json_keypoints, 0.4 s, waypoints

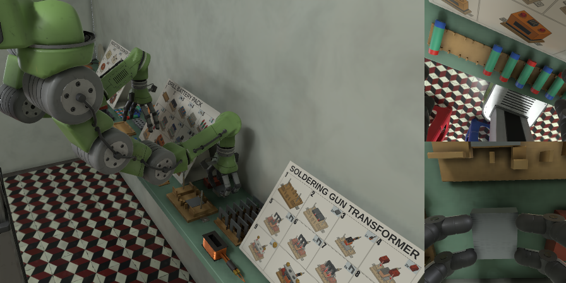R 579 -40 41, 0 0 -100, -2 100 0, 37, tips 18 -27 130, 18 26 130, -18 26 130, -18 -26 130. L 440 371 150, 0 0 -100, 39 -92 0, 126, tips 18 74 147, 18 -74 147, -18 -74 147, -18 74 147. Base. Camera -22 -911 787, 47 75 -47, 86 -51 6
{"right": {"points": [578.8, -39.3, 161.2, 579.4, -67.8, 41.2, 578.0, -11.3, 41.1], "thumb": [18.4, -26.9, 130.3], "index": [18.4, 25.7, 129.8], "middle": [-18.4, 25.9, 129.7], "ring": [-18.4, -26.1, 130.1]}, "left": {"points": [440.0, 371.2, 269.9, 468.3, 303.8, 149.9, 411.6, 438.4, 149.8], "thumb": [18.4, 74.0, 146.6], "index": [18.4, -74.1, 146.5], "middle": [-18.4, -74.1, 146.5], "ring": [-18.4, 74.1, 146.5]}, "base": [0.0, 0.0, 0.000]}

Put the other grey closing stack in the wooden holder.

{"right": {"points": [551.4, -27.6, 242.5, 551.8, -48.9, 122.6, 550.7, -6.9, 122.4], "thumb": [18.4, -17.4, 125.9], "index": [18.4, 9.6, 122.9], "middle": [-18.4, 9.7, 123.0], "ring": [-18.4, -10.6, 123.2]}, "left": {"points": [439.4, 371.2, 270.1, 467.8, 303.8, 150.1, 411.1, 438.5, 150.0]}}
